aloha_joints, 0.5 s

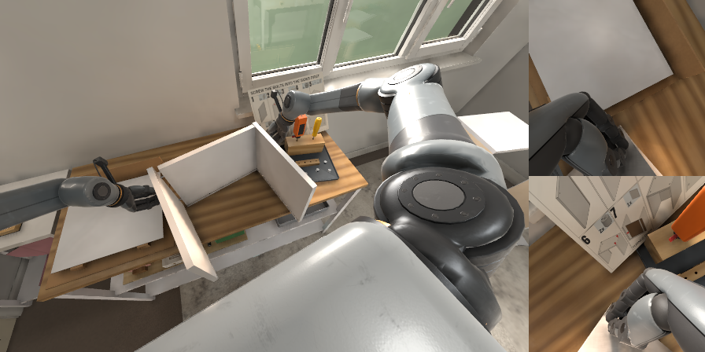R joints 66 69 -102 64 -45 42 -110, 626 -311 939, 10 80 -59, 24 -59 -77, 0, tips 16 44 122, 24 54 126, 6 52 125, -14 64 120. L joints 80 62 -112 86 -74 29 -59, 584 142 936, 20 -78 -59, -18 -62 76, 0, tips 16 -38 120, 24 -49 124, 6 -50 124, -13 -51 121. Torso joints 767. Base. Head -29 55. Camera 113 -34 1515, 50 -27 -82, -48 -88 0
[1.400, 1.081, -1.956, 1.506, -1.283, 0.499, -1.035, 0.00, 0.016, -0.038, 0.120, 0.024, -0.049, 0.124, 0.006, -0.050, 0.124, -0.013, -0.051, 0.121, 1.152, 1.203, -1.778, 1.123, -0.792, 0.726, -1.924, 0.00, 0.016, 0.044, 0.122, 0.024, 0.054, 0.126, 0.006, 0.052, 0.125, -0.014, 0.064, 0.120, 0.767, 0.000, 0.000, 0.000, -0.499, 0.967]

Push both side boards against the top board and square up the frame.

[1.400, 1.079, -1.956, 1.505, -1.284, 0.499, -1.034, 0.00, 0.016, -0.039, 0.119, 0.024, -0.048, 0.123, 0.006, -0.049, 0.124, -0.013, -0.051, 0.121, 1.150, 1.201, -1.776, 1.117, -0.789, 0.728, -1.929, 0.00, 0.016, 0.043, 0.122, 0.024, 0.051, 0.124, 0.006, 0.051, 0.124, -0.014, 0.064, 0.120, 0.767, 0.000, 0.000, 0.000, -0.499, 0.967]
